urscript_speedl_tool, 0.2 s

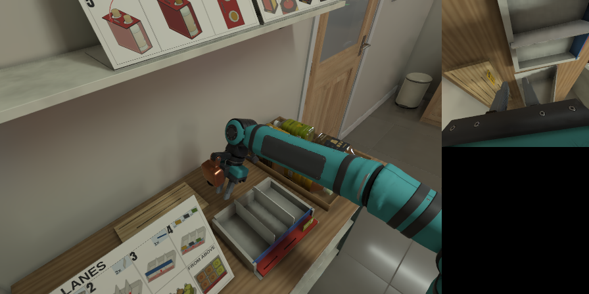R -36 621 517, -32 90 -29, 66 -1 -76, 28. Camera 769, -4 63 78, 100 7 0

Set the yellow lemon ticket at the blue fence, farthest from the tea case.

speedl(in_tool([-0.107, -0.200, 0.131, -0.02, 0.06, -0.02]), a=5)
rq_move(190)
